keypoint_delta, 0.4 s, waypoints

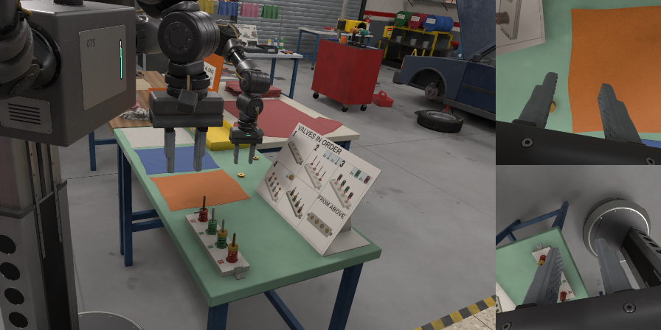R -78 284 612, 0 100 0, -93 0 -36, 36. L 46 573 1313, 0 100 0, -96 0 -26, 44. Base. Camera 697, 4 41 91, 99 -11 0

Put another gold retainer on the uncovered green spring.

R501501501500499499500499498 L500516580500501500500500501 B500500501
